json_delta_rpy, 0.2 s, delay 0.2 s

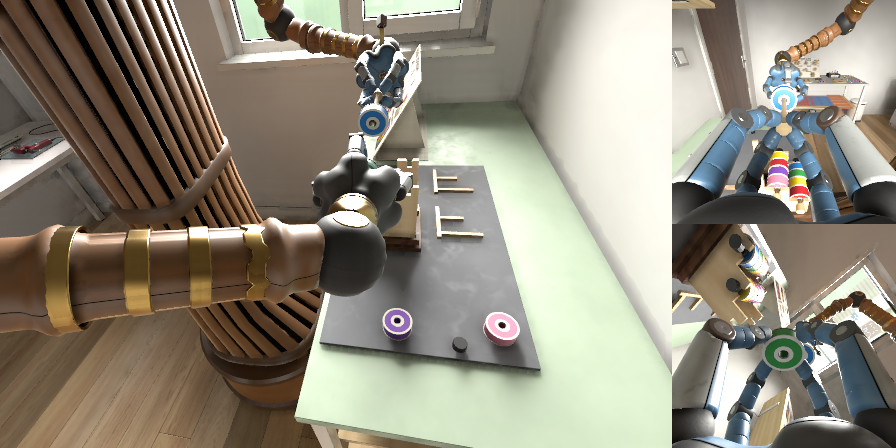R 421 -212 283, -1 95 -31, -7 31 95, 51, tips 0 -36 178, 35 0 178, 0 35 178, -35 0 178. L 440 33 338, -4 -100 -2, -71 1 71, 16, tips 0 17 178, 18 0 179, 0 -18 178, -18 0 179. Base. Camera 470 -690 602, -17 73 -66, 99 13 -11

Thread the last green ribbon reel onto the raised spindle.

{"right": {"position": {"x": 3.7, "y": 22.3, "z": 16.3}, "rotation": {"roll": 6.5, "pitch": 1.1, "yaw": -1.3}, "grip": 0.19}, "left": {"grip": 0.01}}
